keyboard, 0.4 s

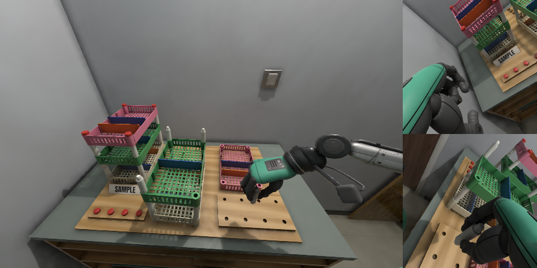R 159 367 227, -8 100 1, -99 -8 12, 9, tips 15 35 124, 24 60 125, 6 59 125, -10 42 57, -22 42 51. L -465 200 79, 0 100 0, -5 0 -100, 19, tips 17 -23 107, 17 -71 107, 7 -44 74, -10 -40 66, -21 -39 60. Base. Camera 1442, 0 56 83, 100 0 0

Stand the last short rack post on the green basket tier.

R> a85 r28 q7 j1 x9
